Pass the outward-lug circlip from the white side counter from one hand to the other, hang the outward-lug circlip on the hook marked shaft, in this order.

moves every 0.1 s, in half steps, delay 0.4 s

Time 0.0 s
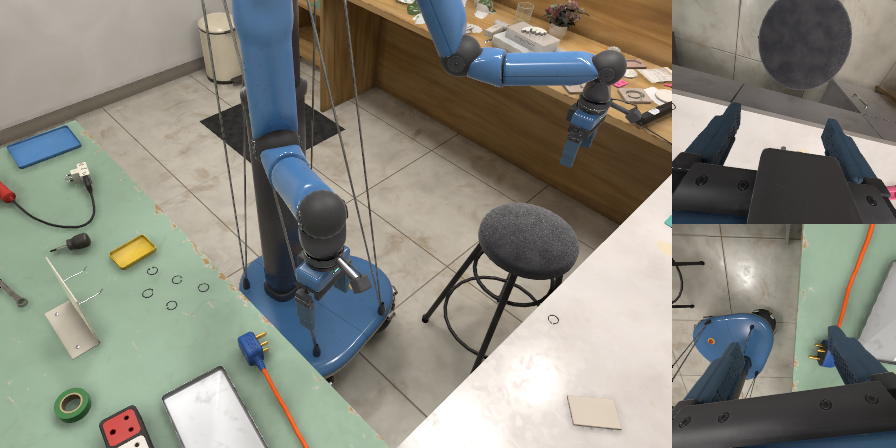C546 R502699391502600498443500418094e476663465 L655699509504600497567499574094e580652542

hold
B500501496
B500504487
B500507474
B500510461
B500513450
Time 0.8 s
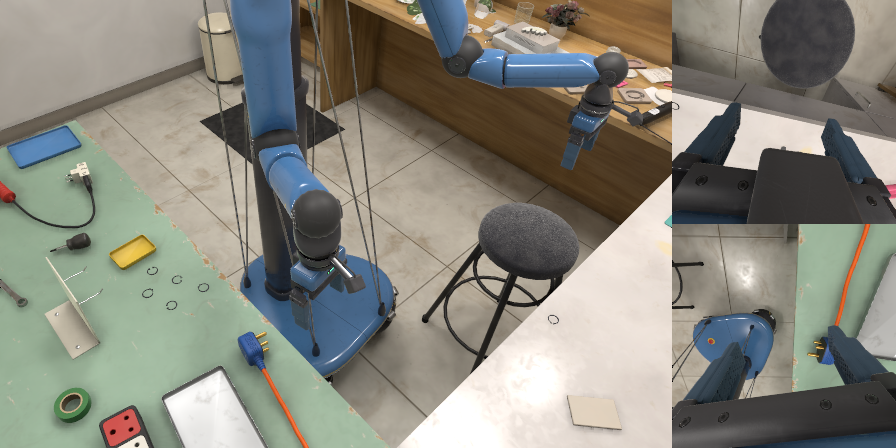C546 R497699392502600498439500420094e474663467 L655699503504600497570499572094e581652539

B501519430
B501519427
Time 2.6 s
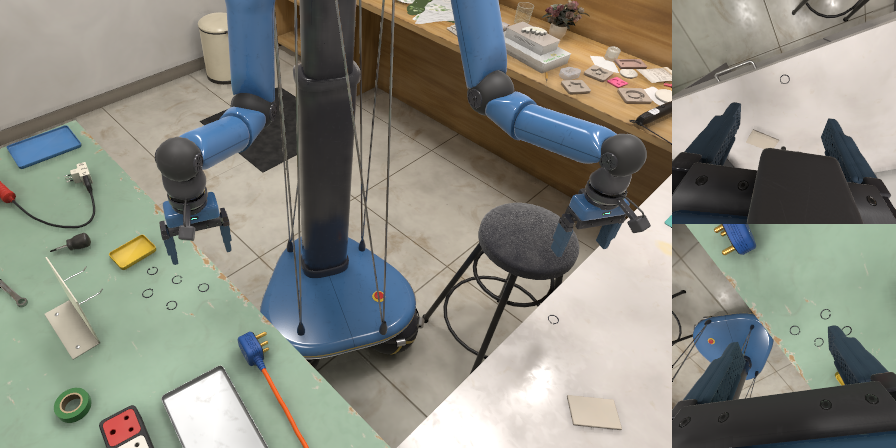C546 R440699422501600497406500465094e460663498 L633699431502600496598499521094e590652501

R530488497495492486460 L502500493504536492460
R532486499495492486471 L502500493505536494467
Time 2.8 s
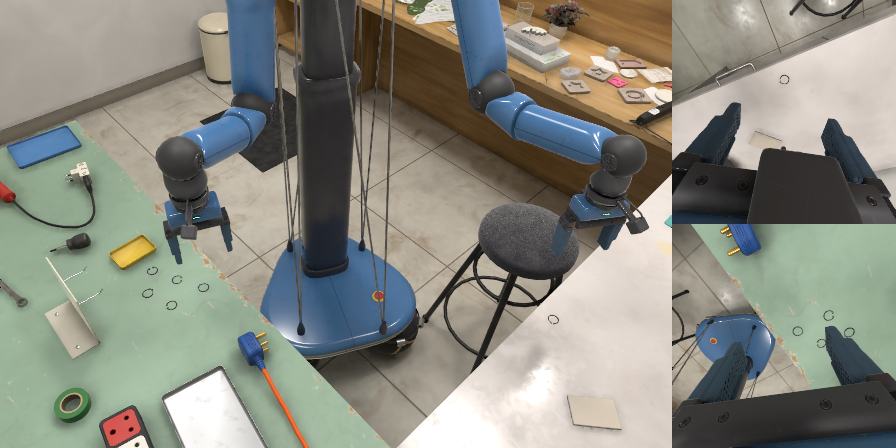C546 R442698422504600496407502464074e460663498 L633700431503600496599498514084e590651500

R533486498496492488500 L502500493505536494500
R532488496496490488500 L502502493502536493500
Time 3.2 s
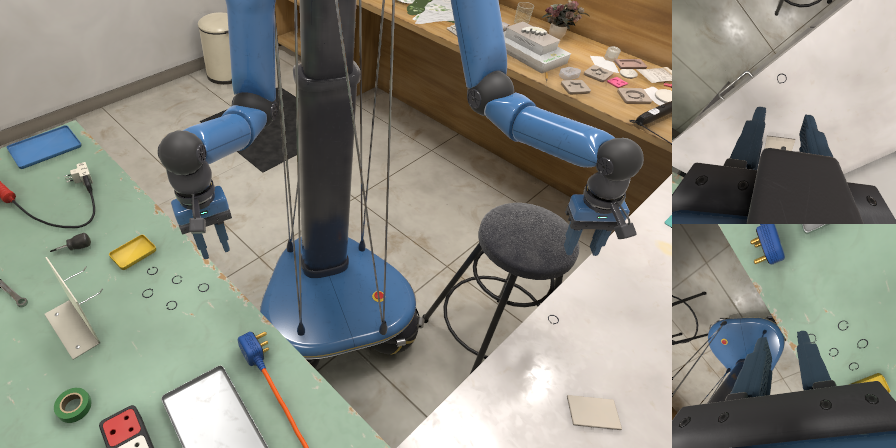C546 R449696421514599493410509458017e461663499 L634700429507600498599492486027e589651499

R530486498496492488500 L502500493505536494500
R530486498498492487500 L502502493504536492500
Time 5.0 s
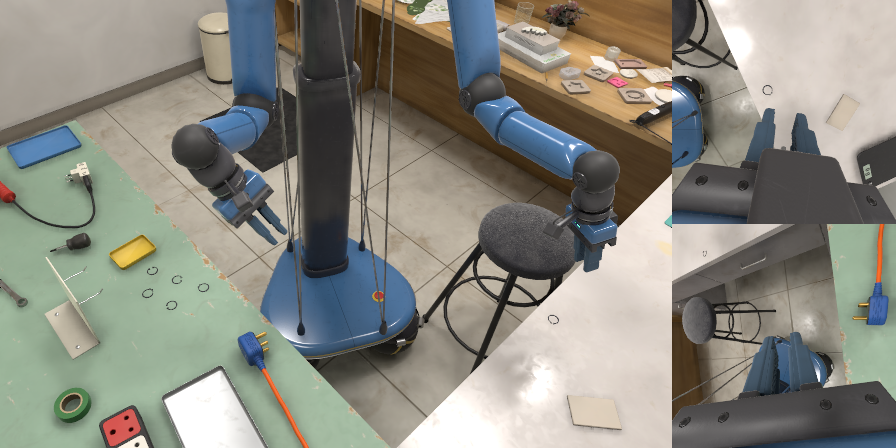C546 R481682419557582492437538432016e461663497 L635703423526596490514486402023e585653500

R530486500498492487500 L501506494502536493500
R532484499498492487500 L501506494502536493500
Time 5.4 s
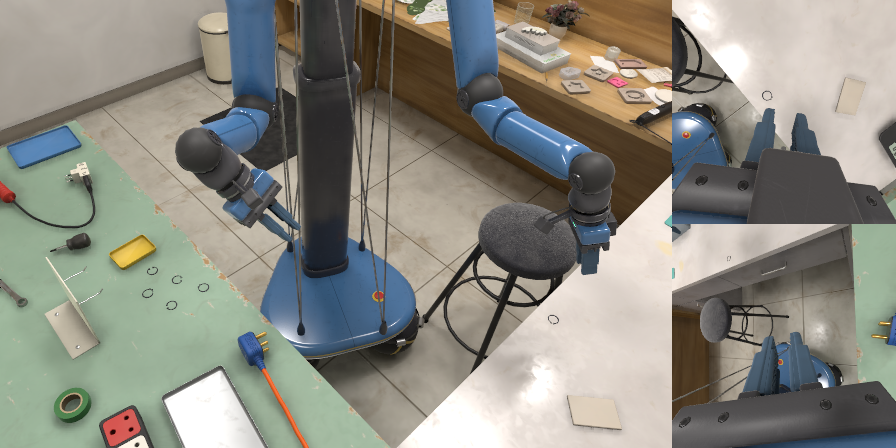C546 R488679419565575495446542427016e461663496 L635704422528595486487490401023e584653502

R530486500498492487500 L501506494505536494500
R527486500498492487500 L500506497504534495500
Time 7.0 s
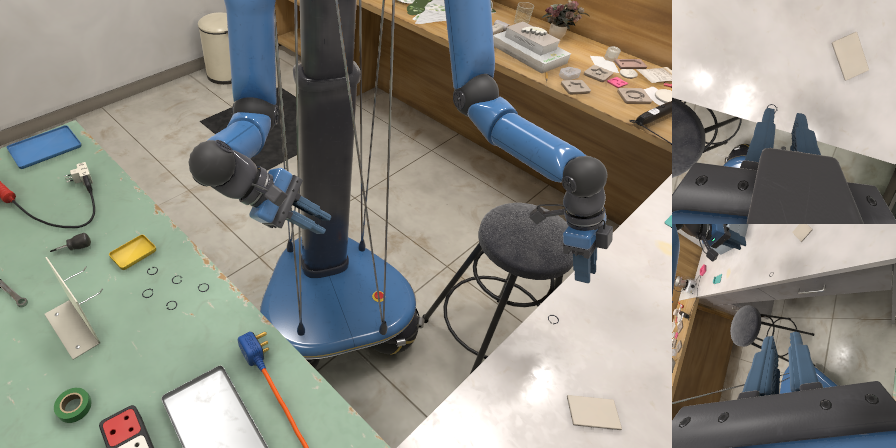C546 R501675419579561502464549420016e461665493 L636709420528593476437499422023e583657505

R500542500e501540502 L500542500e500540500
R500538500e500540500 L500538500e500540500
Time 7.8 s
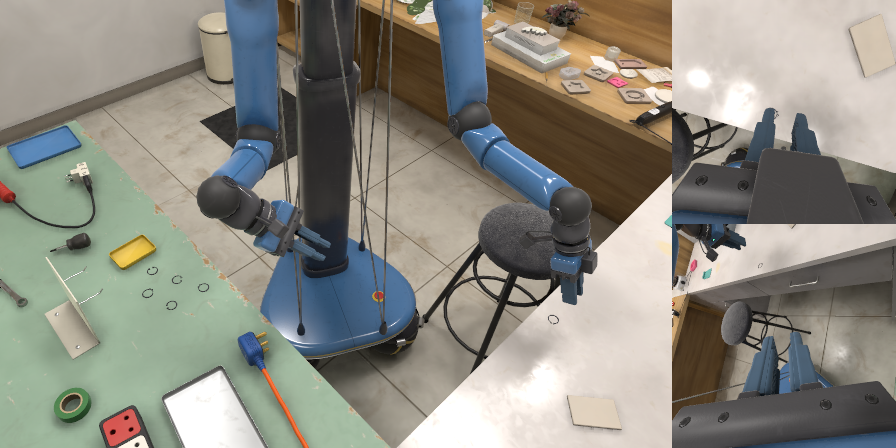C546 R501694419579561502464549420016e461683493 L636729420528593477437499422023e583675505

R500538500e500540500 L498538501e500540500
R500532500e499540498 L500532500e500540500
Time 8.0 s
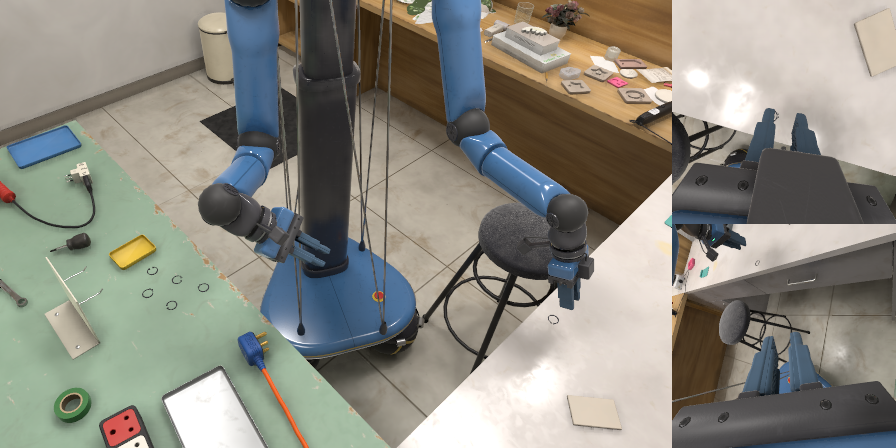C546 R501699419579561502464549420016e461687493 L636733420528593477437499422023e583679505

R500520503e500534497 L500520500e502534499
hold
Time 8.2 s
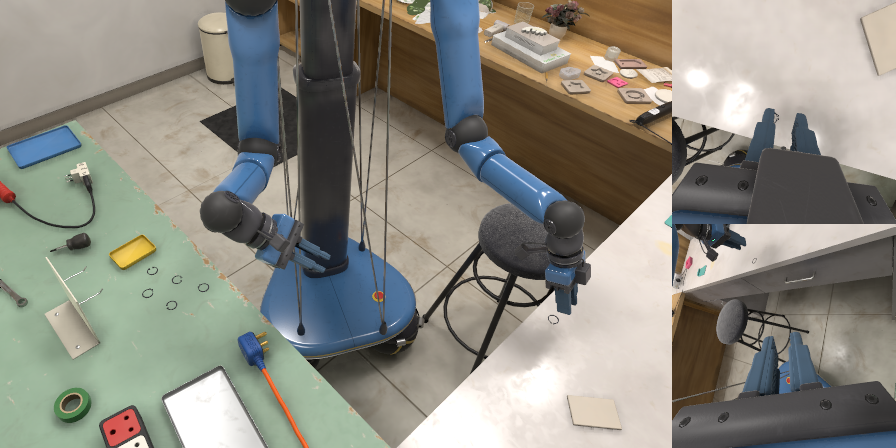C546 R501703419579561502464549420016e461692493 L636738420528593477437499422023e583684505

R500500500
hold
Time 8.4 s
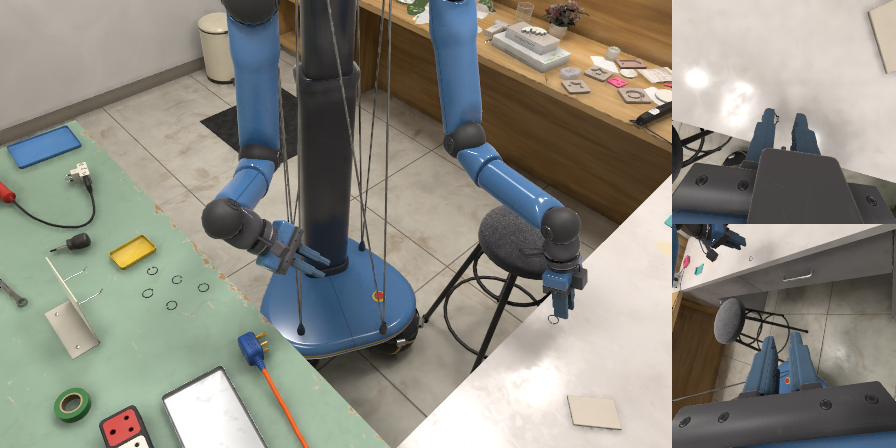C546 R501707419579561502464549420016e461696493 L636742420528593477437499422023e583689505

hold
hold
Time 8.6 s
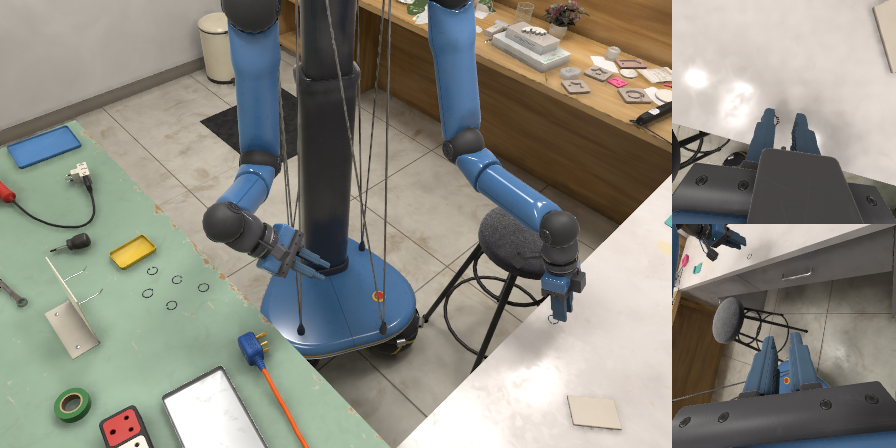C546 R501708419579561502464549420016e461698493 L636743420528593477437499422023e583691505

L498516501
L498532501
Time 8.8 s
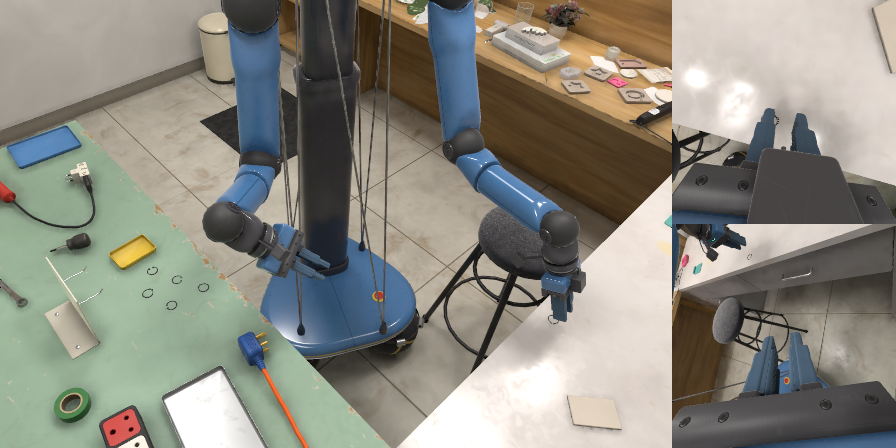C546 R501708419579561502464548420016e461698493 L636742420528593477437499422023e583691505

L498540504
L497540502
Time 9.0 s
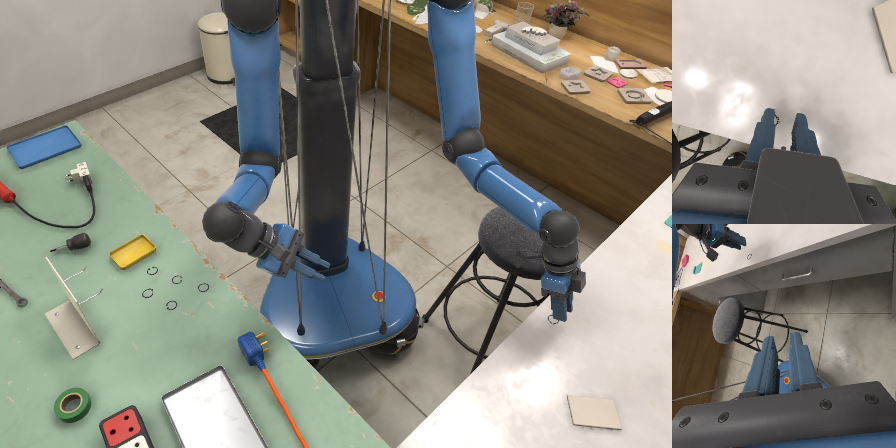C546 R501708419579561502464548420016e461698493 L636742420528593477437499422023e583691505

L498534501
L500522500
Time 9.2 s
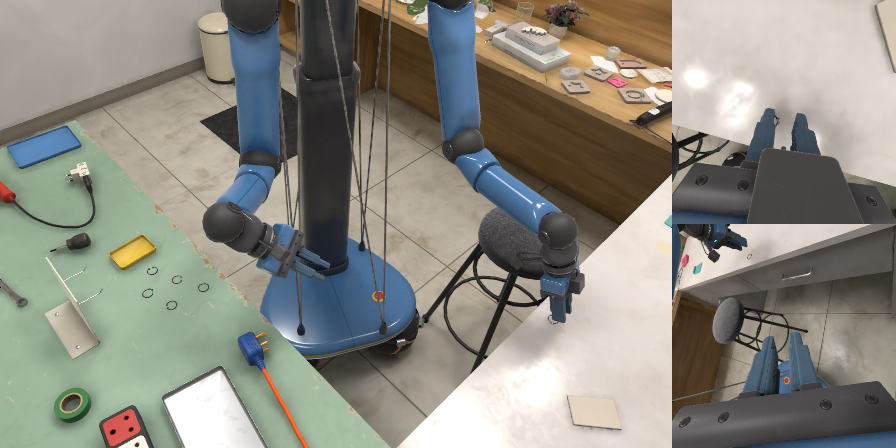C546 R501708419579561502464549420016e461698493 L635746420528593477437499422023e583691505

L500512500
L500506500
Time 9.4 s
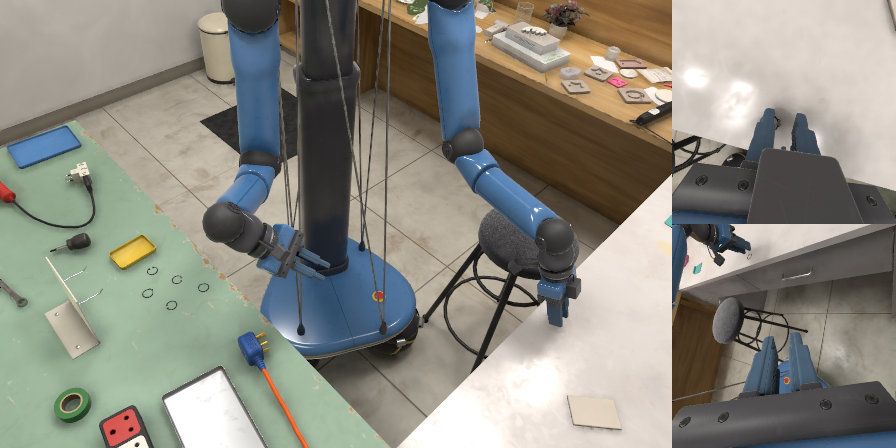C546 R501708419579561502464549420016e461698493 L635751420528593477437499422023e583691505

L500506500501502502500
hold
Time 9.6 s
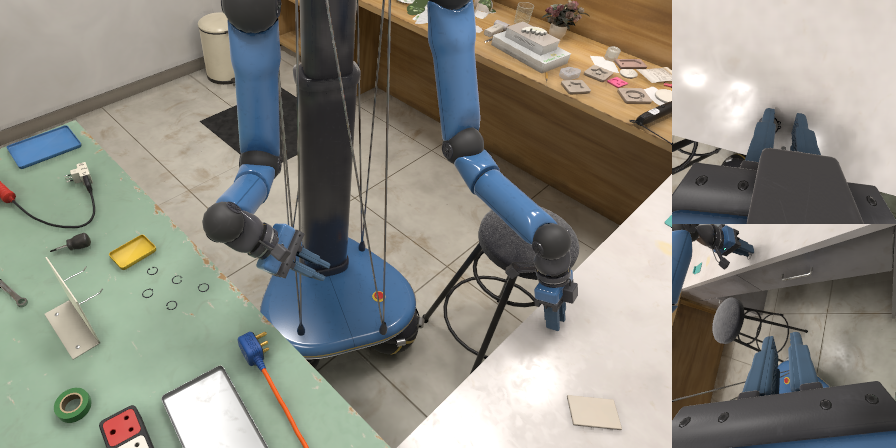C546 R501708419579561502464549420016e461698493 L635753420528593477437499422023e583691505

hold
L498506504
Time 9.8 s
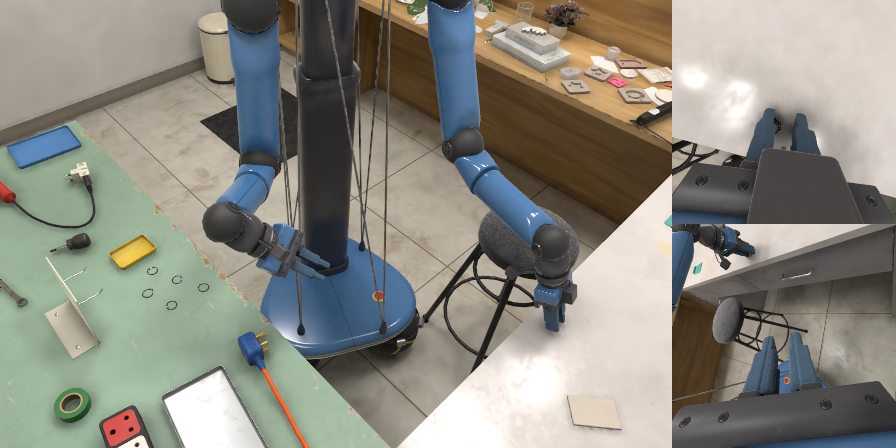C546 R501708419579561502464548420016e461698493 L635753420528593476437499422023e583691505

L493506508
L485504516501500502500
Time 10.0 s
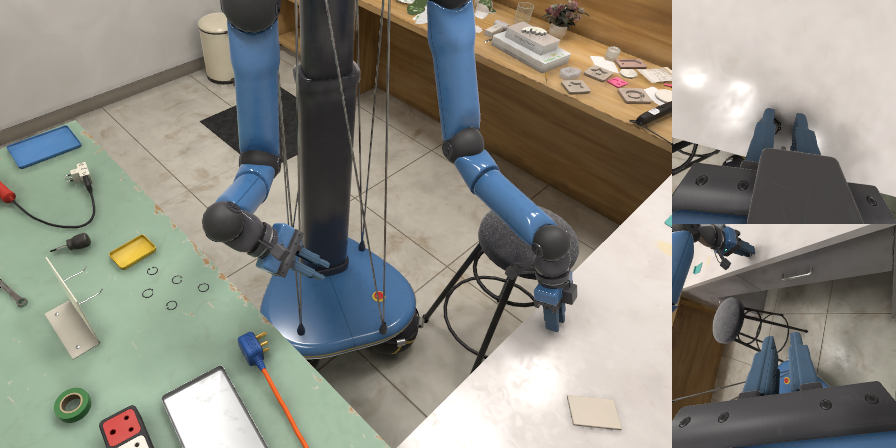C546 R501708419579561502464548420016e461698493 L635753420527593477437499423023e583690504

R500500500 L477504527504500505500
L476504528
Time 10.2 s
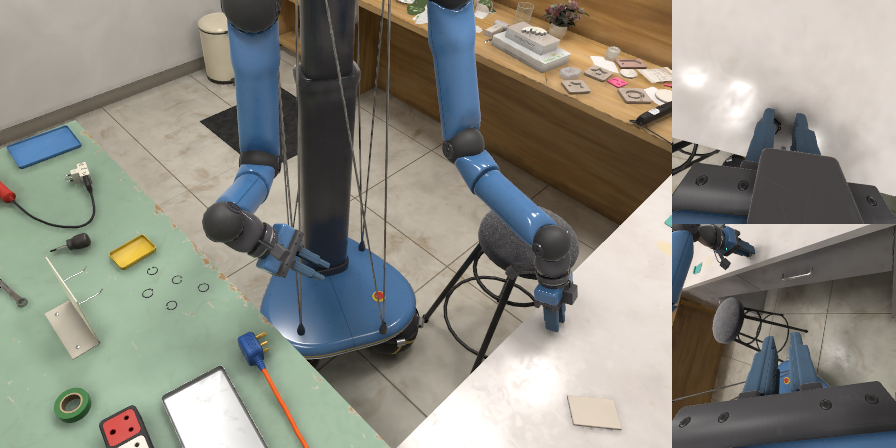C546 R501708419579561502464549420016e461698493 L635753420527593477437499423023e583691505

L478504524502498503500
L484504519
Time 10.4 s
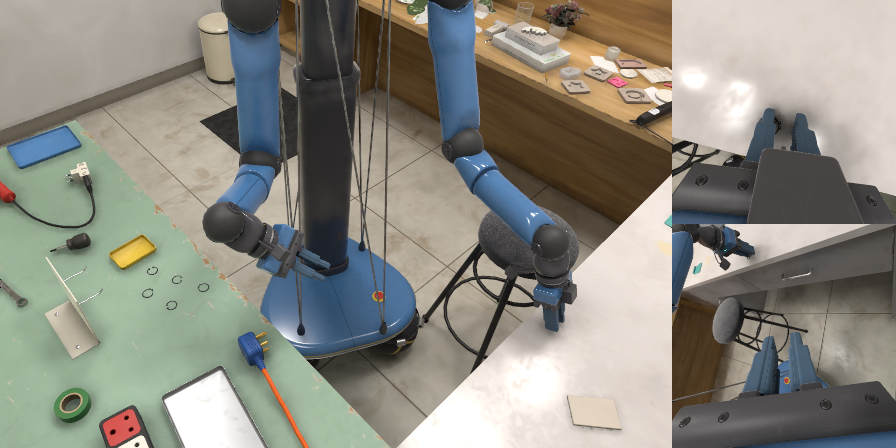C546 R501708419579561502464549420016e461698493 L634753421527593477436499423023e582691506

L489504513501500502500
L492504509502500503500
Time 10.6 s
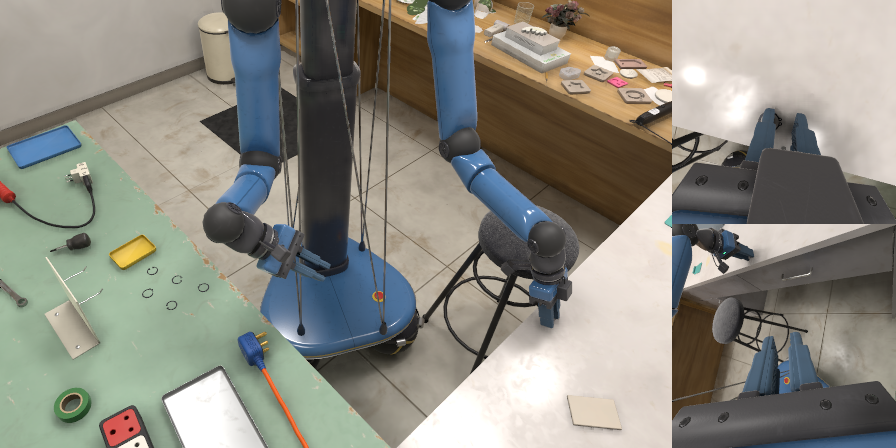C546 R501708419579561502464549420016e461698493 L631753424526594478436499423023e581693509

L493504508
L496504505
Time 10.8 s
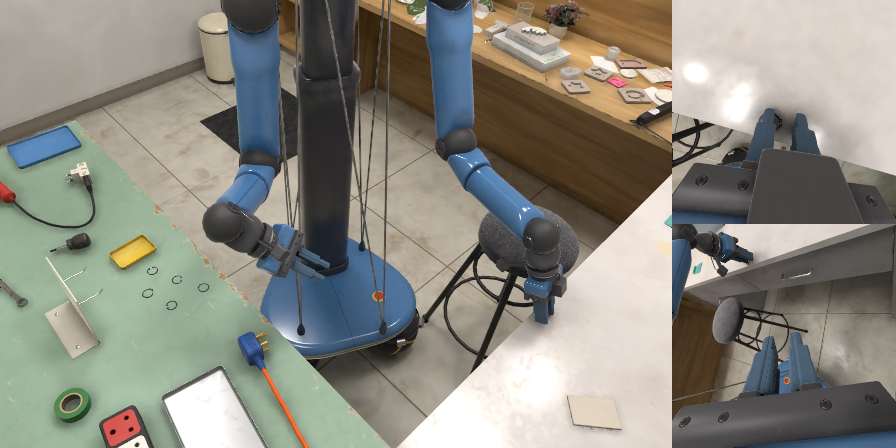C546 R501708419579561502464549420016e461698493 L630753426526594478437499422022e579693511

hold
hold
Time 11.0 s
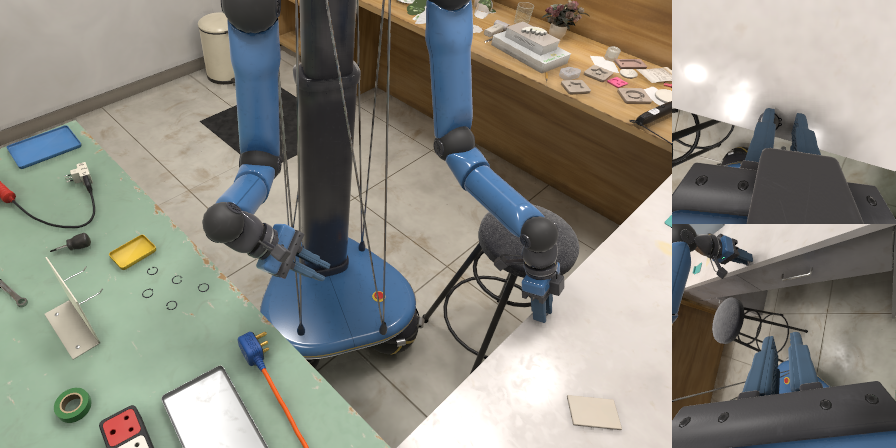C546 R501708419579561502464549420016e461698493 L629753427526594478437499423023e579694511

L498504504
L495504506
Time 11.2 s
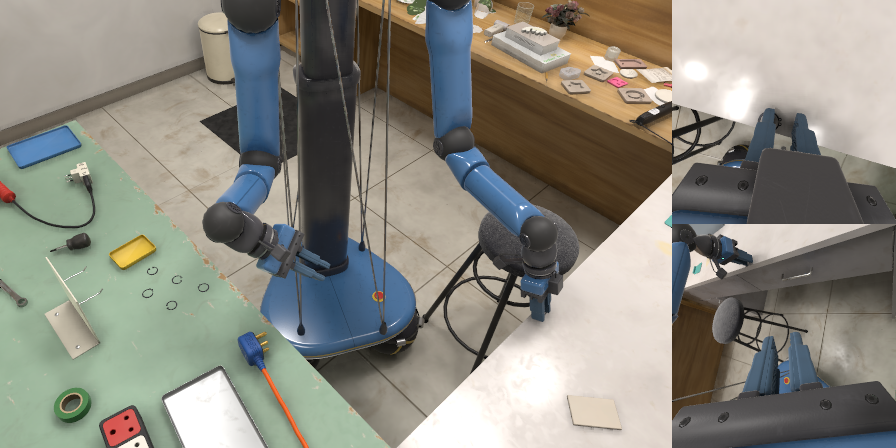C546 R501708419579561502464549420016e461698493 L629753427525594478437499422023e579694512

L494504509
L494504509
L498502504
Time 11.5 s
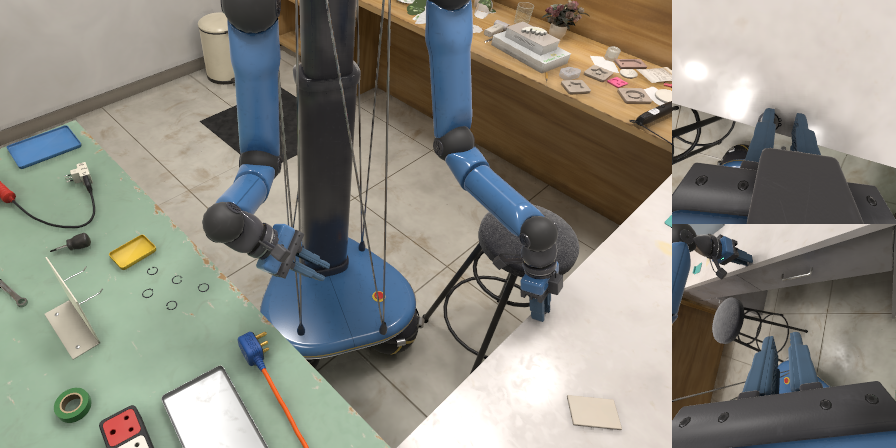C546 R501708419579561502464549420016e461698493 L628753427525594478437499422023e579694512

L498498501502502499500
L500492503502506493500
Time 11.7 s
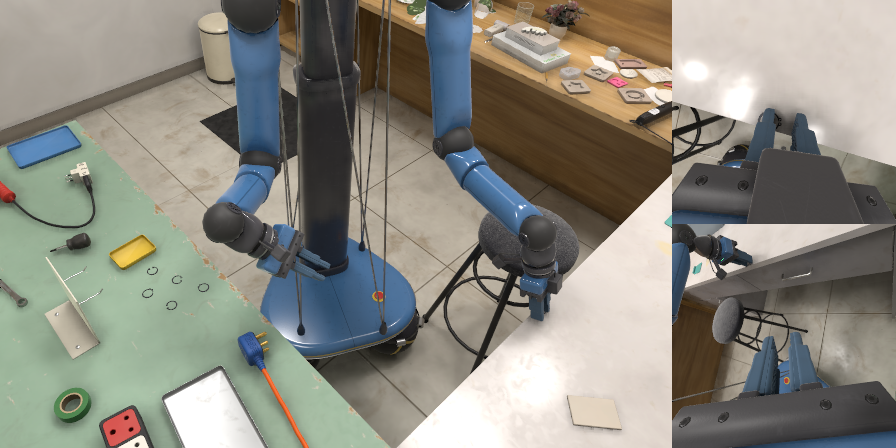C546 R501708419579561502464549420016e461698493 L628754428525594478437499422023e578694512

L500484503503510488500
L498478507503514480500
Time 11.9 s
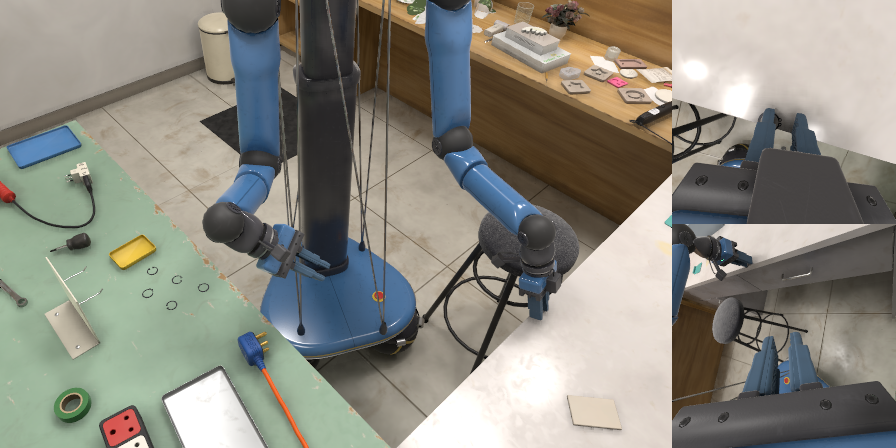C546 R501708419579561502464549420016e461698493 L628754428525594478437499422023e578694513

L495478511504520475500
L495484511504522472500
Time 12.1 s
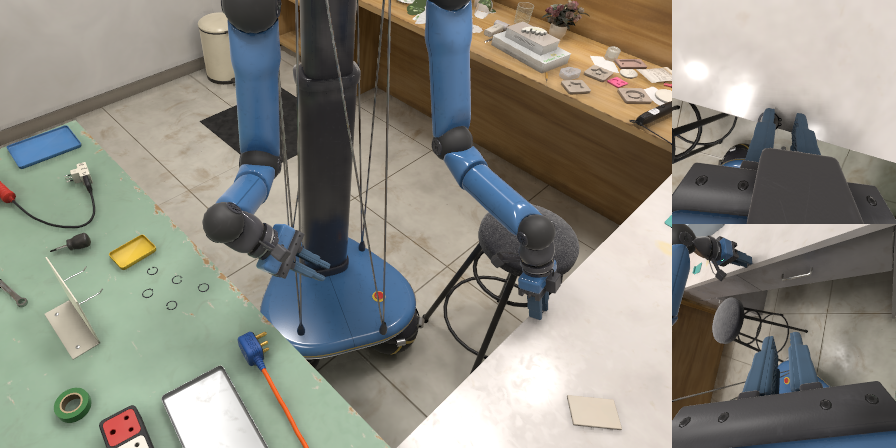C546 R501708419579561502464549420016e461698493 L628753429527594479435501424023e578695513

L498488507504522472500
L499492506504522472500
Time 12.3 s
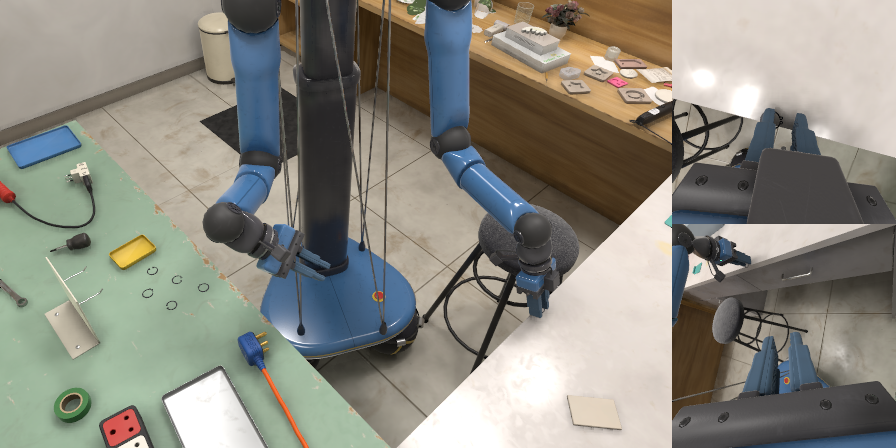C546 R501708419579561502464549420016e461698493 L627751429532592478432507427023e576695515

L499492506504524472500
L499494506504524472500
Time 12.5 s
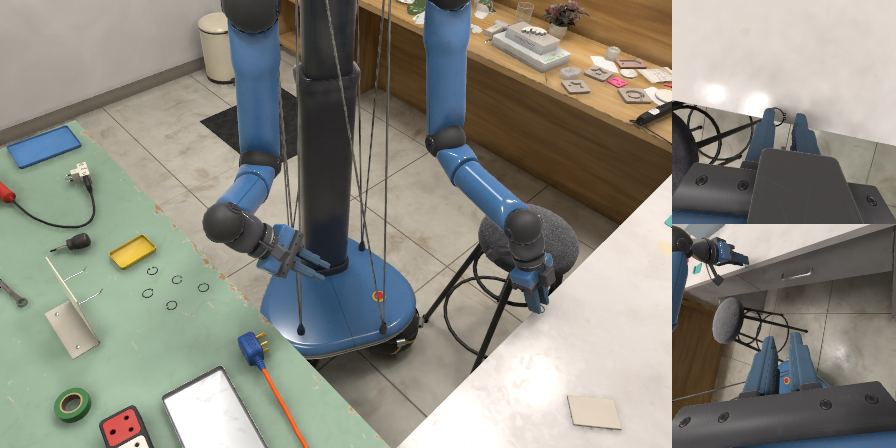C546 R501708419579561502464549420016e461698493 L627749430540589477427516434023e574696518

L500494507503524473500
L499496506503524473500
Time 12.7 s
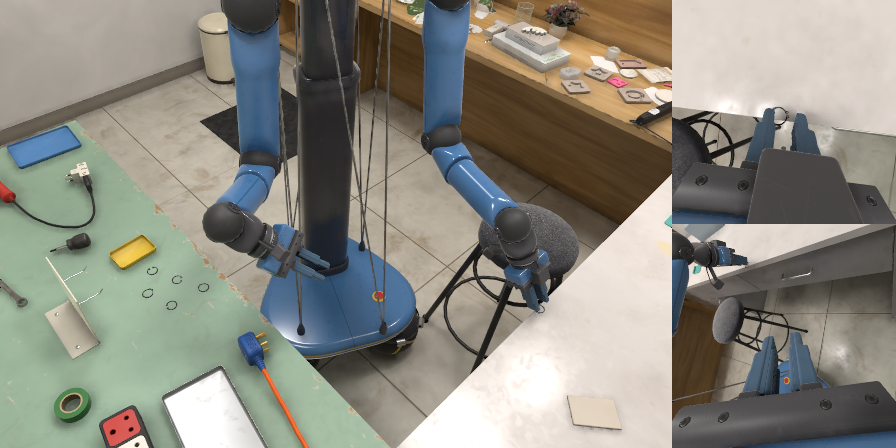C546 R501708419579561502464549420016e461698493 L627748431547584475424525441023e572697521

L498498507503524473500
L499498508501524472500
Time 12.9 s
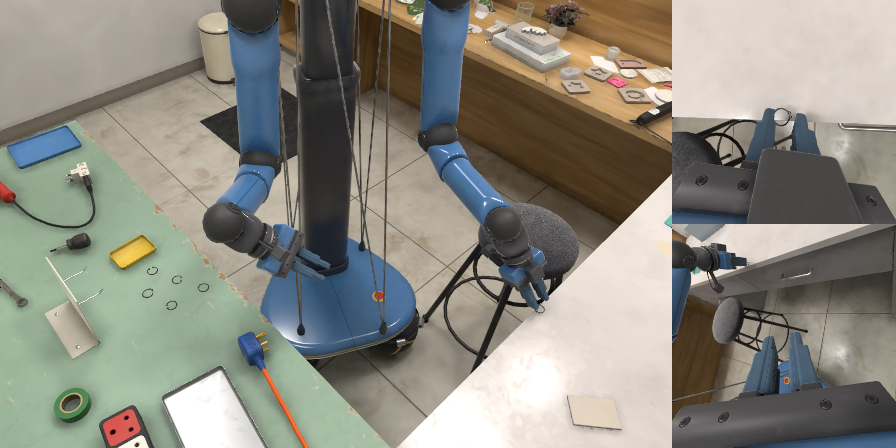C546 R501708419579561502464549420016e461698493 L627747432553580471421534448023e570698524

L499498508500524473500
L498498507501524474500
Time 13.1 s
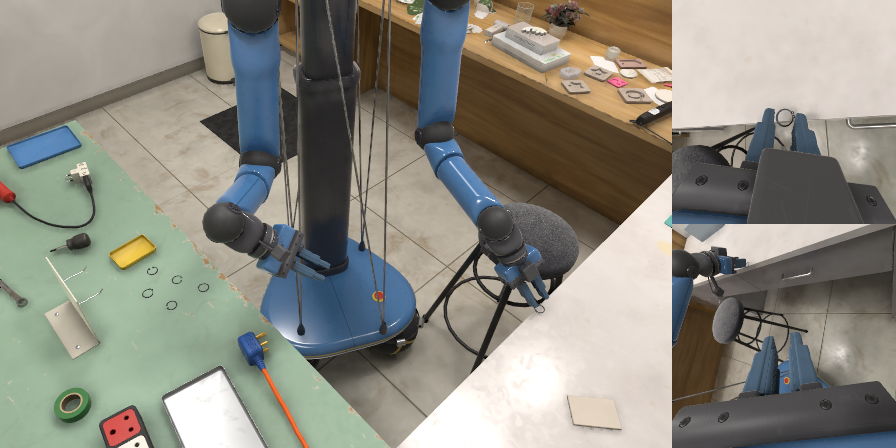C546 R501708419579561502464549420016e461698493 L627747432558574467421543456023e569698528

L498500507501522472500
L499502508501522472500
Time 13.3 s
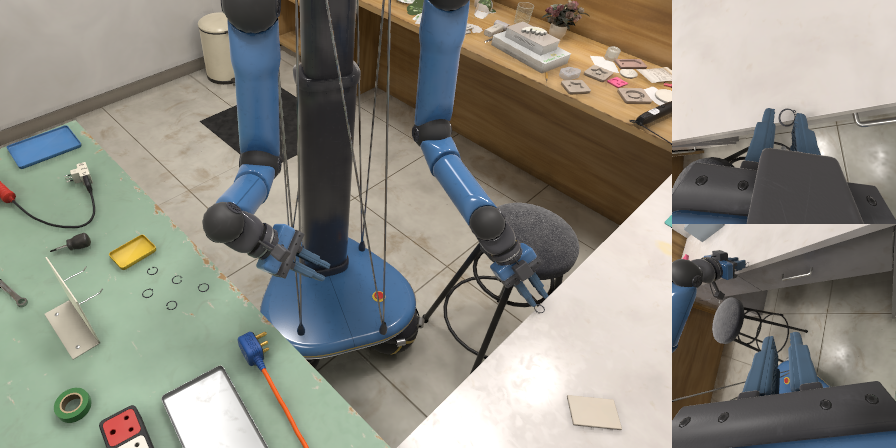C546 R501708419579561502464549420016e461698493 L626746433563568462422552464023e567699532

L499504508500522473500
L497506510499522471500
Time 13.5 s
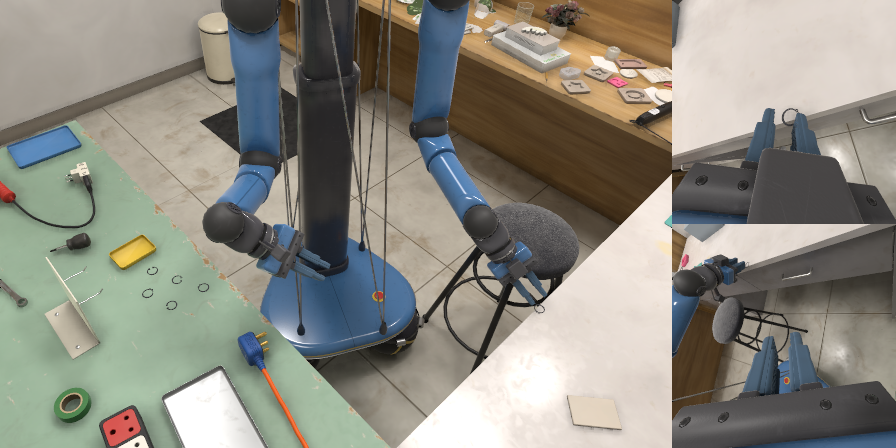C546 R501708419579561502464549420016e461698493 L626746434565562456425559472023e566699536

L496508508500520470500
L498508507500520470500
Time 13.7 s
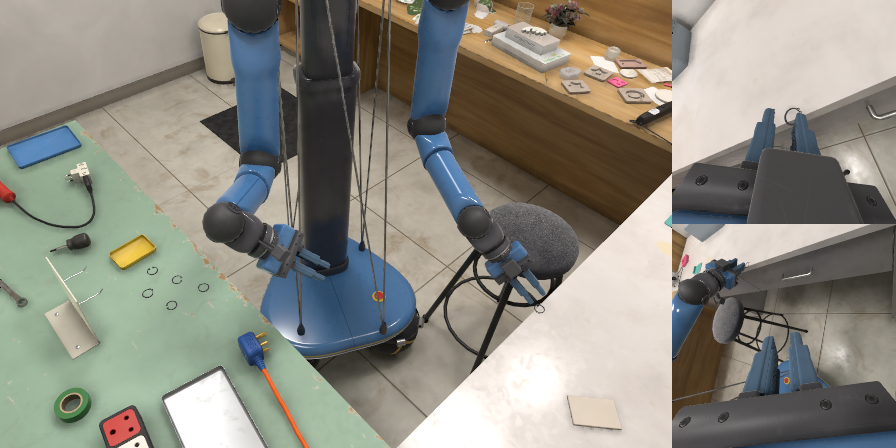C546 R501708419579561502464549420016e461698493 L626746435568555451430568478023e565699539

L496508508500520470500
L498510507500518470500
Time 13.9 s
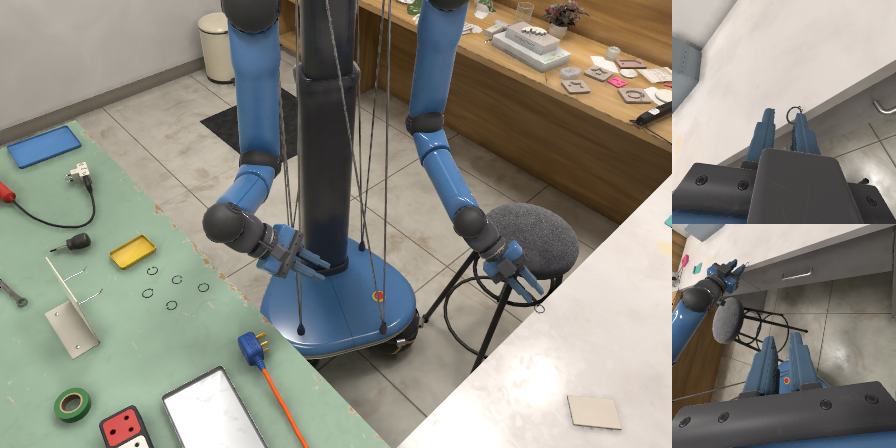C546 R501708419579561502464549420016e461698493 L626747436569547445436575484023e564699543

L498512504499516468500
L497514502501514467500
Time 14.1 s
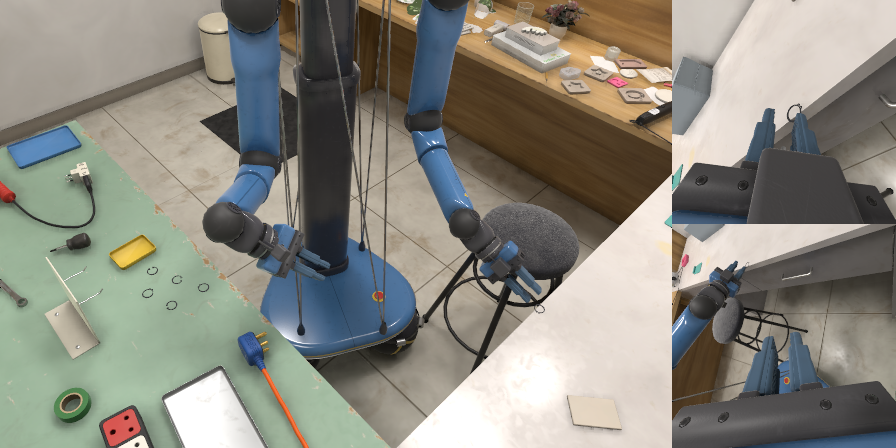C546 R501708419579561502464549420016e461698493 L625748436570539440444582489023e564699545

L498514501502512466500
L502512499501510464500
